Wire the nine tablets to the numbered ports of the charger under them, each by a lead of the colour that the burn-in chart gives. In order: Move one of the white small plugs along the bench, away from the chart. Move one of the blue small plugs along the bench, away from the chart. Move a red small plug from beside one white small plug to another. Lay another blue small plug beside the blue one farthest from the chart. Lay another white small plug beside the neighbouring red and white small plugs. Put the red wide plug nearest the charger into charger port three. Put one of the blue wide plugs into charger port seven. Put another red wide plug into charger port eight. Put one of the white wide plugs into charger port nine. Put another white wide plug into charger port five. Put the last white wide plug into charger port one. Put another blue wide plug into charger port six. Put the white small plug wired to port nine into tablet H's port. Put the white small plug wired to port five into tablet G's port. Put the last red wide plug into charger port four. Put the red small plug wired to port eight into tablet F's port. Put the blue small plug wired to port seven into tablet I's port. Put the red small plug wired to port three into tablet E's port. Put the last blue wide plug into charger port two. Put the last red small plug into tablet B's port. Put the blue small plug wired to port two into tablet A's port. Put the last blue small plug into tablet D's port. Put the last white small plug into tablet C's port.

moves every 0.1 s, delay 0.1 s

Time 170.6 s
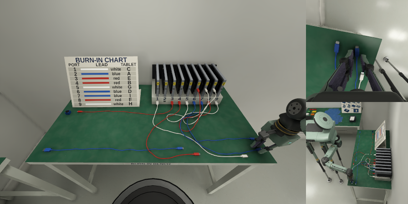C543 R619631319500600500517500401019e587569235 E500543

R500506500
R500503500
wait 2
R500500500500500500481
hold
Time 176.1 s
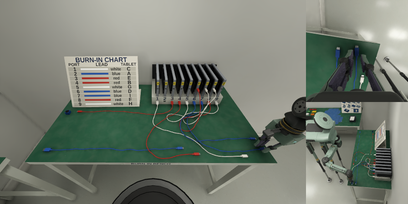C543 R623630320500600500514500401019e587569237 E500543

R500508500
R500505500
R500503500
hold
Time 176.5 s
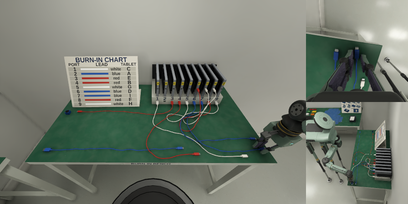C543 R623633320500600500514500401019e587571237 E500543

hold
R500501500499501500481
hold
R500501499500500500500
R500500499
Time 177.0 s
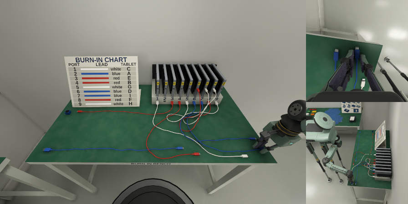C543 R623633320500600499513499401012e587571237 E500543

hold
hold
hold
hold
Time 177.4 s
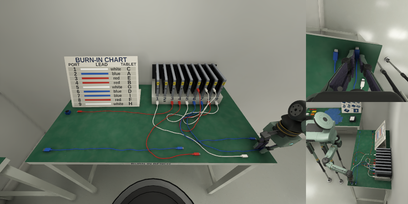C543 R623633320500600500514500401011e587571237 E500543

R500498500
R499485500e499489500
R498469500e498481500
R496454501500499500500e497476502
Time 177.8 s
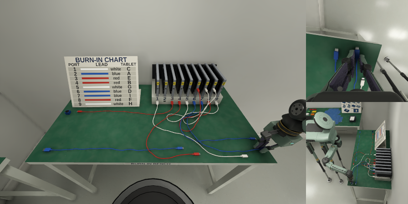C543 R623631320500600500514500401011e587569237 E500543

R494445505500496500500e496473505
R490447516500488500500e498476516
R485453527499479500500e499480526
R482470535499472500500e500488532
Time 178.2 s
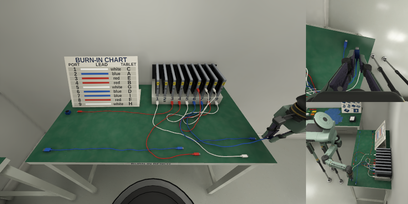C543 R620609323500600500522500402011e586559240 E500543

R482484539500470500500e501495535
R482492539500470500500e500498533
R482495540500469500500e499500535
R482496540500469500500e498502537
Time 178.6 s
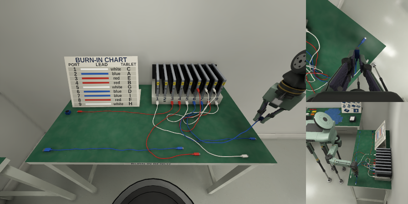C543 R612599339500600500561499421011e586555254 E500543

R483495539500470500500e495499535
R482495539501469500500
R482495540501470500500
R484499543501471499500
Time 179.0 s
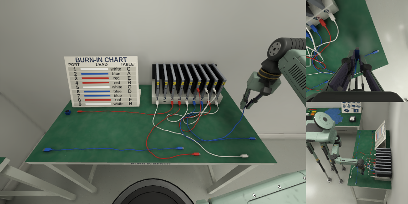C543 R604597357500600500591500458011e584555271 E500543

R486503543500474499500
R489509540500481499500e486504539
R493513536501488500500e486504533
R497513527
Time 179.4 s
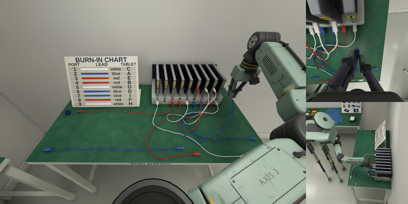C543 R598598375500600499600500495011e578557289 E500543

R500511518501499499500
R501507509
hold
R500500500500500500500
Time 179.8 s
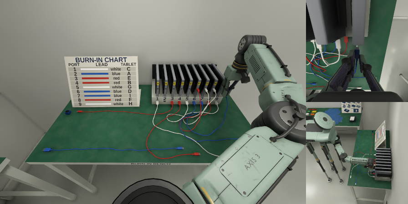C543 R597603383500600500600500500011e575559298 E500543

hold
hold
R501500505
R501499510
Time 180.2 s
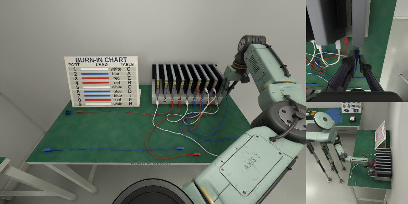C543 R597603384500600500600500500011e575559298 E500543

R500500511500499500500
R500500508
R501500507
R500500508
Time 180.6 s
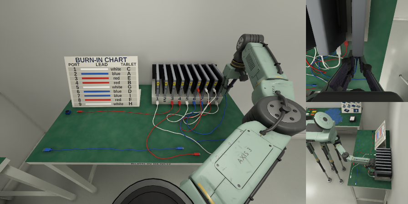C543 R598603387500600500600500501011e571559303 E500543

R500500508
R500500509
R500500509
R500500509
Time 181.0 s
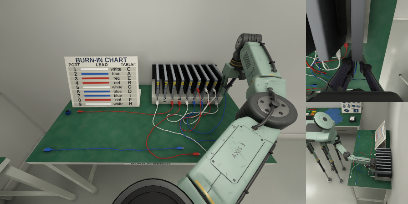C543 R598603390500600499600500501011e568560307 E500543

hold
R500500507
R500500504
R500500501
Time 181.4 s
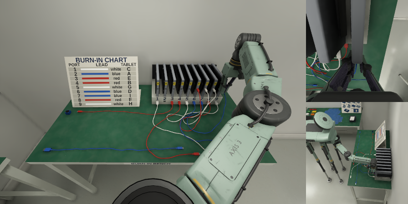C543 R598603390500600498600500501011e567560309 E500543

hold
hold
R500500500500500500500
hold
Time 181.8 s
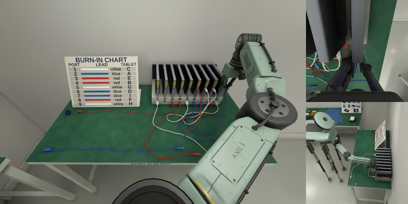C543 R598603390500600499600500501011e569560307 E500543

hold
hold
R500500500500500500518
hold
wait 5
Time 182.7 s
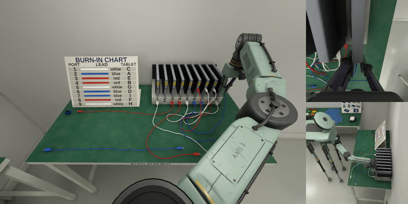C543 R598603390500600499600500501017e569560306 E500543

hold
R500499500
R497490496
R492478490500499500500
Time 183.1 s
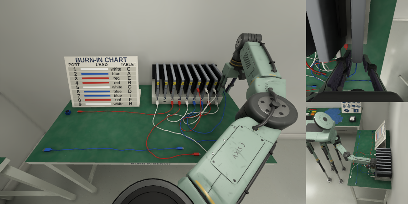C543 R598603390500600499600500501029e569560306 E500543

R475477487500495500500
R454483488500490501500e512491476
R443494490500488501500e510494482
R438501492500487500500e507500489
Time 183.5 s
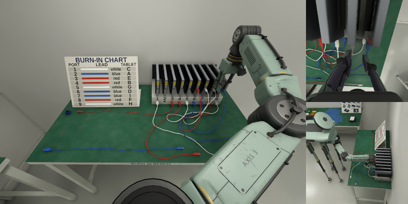C543 R590595386501600500600499507029e573556299 E500543

R437505494499486501500e503503495
R435505494499486501500e500503501
R436505494499486501500e497502506
R434505494500486501500e495501509
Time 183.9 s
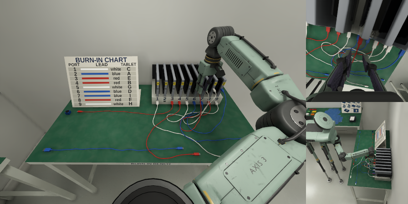C543 R560595382501600500596499528029e575556296 E500543

R437504495500487501500e492501514
R436504495499486501500e489501518
R436505494499486501500e487501520
R436505494500486501500e484502523
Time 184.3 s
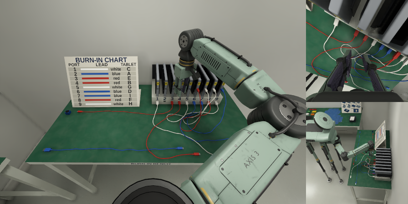C543 R532597380501600500588499548029e572556301 E500543

R436505494500486501500e481500524
R437504495499487501500e477500527
R436504497499486501500e473499529
R437504499500486501500e470499529
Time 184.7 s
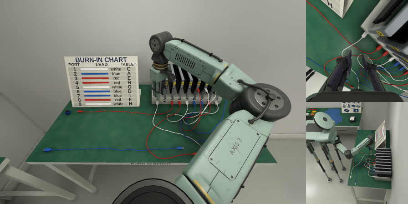C543 R503599377501600500576499565029e563556312 E500543

R438505500500487501500e466500529
R437505501500487501500e462501529
R437504503500486501500e458503529
R437504503501486500500e456502526
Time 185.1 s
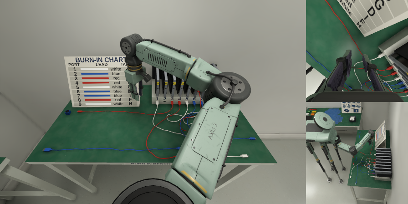C543 R476601377500600499561500579029e548555325 E500543

R437504503501486500500e453501523
R437504503500487501500e449502521
R438504503500487501500e449503517
R438505504501486501500e446503514
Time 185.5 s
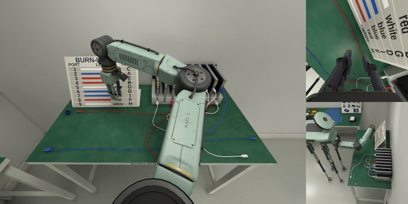C543 R448603378500600499543500590029e526556336 E500543

R436504504501486500500e442504510
R436504503501486500500e440505506
R437505503501487501500e438505502
R438507504501487501500e437506497
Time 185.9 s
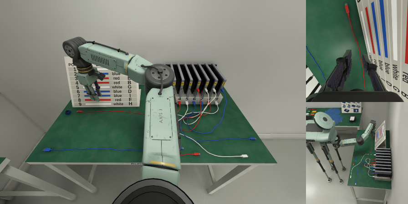C543 R420605379501600499523501597029e500558341 E500543

R444515504501488501500e442510494
R452525503501490501500e451515492
R469532503501493501500e469517495
R483536502501496500500e485518498
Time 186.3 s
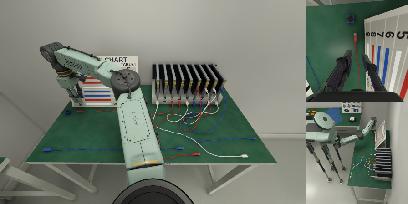C543 R396611381500600499505501600029e474562338 E500543

R495530502e499515501
R500524501501500501500e503512504
R501514501
hold
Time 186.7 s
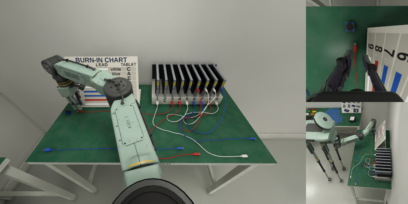C543 R391624381500600500502500600029e470569338 E500543

hold
hold
hold
R500503498500500500490
R499505496
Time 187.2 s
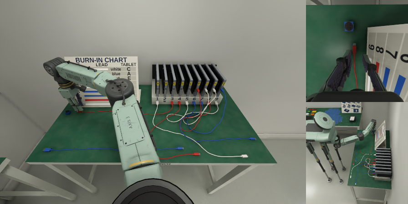C543 R391626381500600500502500600029e470569338 E500543

R498507496
R498509497500501500500
R499510498
R500510499
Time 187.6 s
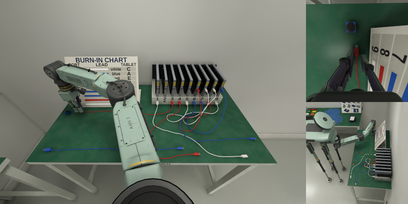C543 R390629379500600500503500600019e471571339 E500543

R500509500
R500508500
R500505500
R500503500
